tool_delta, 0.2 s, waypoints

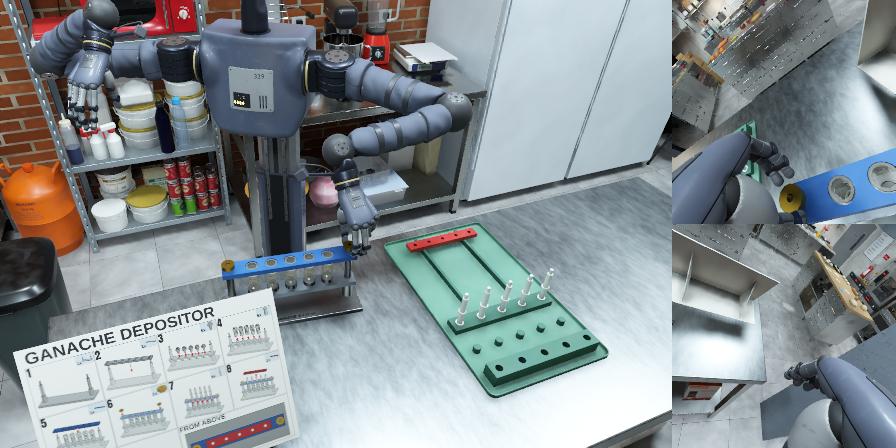R -529 512 1084, 0 100 0, -18 0 -98, 96, tips 15 -12 123, 21 106 124, 4 106 125, -13 107 122, -28 104 102. L 54 739 892, 0 100 0, -48 -1 88, 33, tips 17 -20 125, 24 -69 125, 6 -68 125, -10 -43 55, -22 -42 51. Base. Camera 914, 1 60 80, 100 -2 0

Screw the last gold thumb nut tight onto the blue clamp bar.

R501501500500500500500t500500500 L492485499501500499513t498505499i500491500m500490500r500501504l500502503 B500500500
